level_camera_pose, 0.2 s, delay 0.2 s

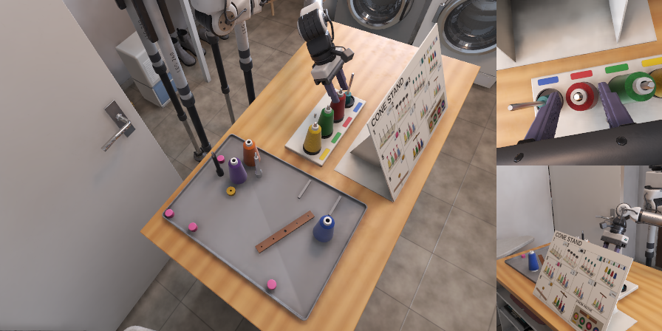R 210 688 641, 42 86 -29, -57 0 -82, 50. Base. Camera 820, -9 86 50, 99 11 0
R553672410542586471443500418050 B500500500

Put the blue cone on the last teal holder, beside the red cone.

R550657399541586471442500418050
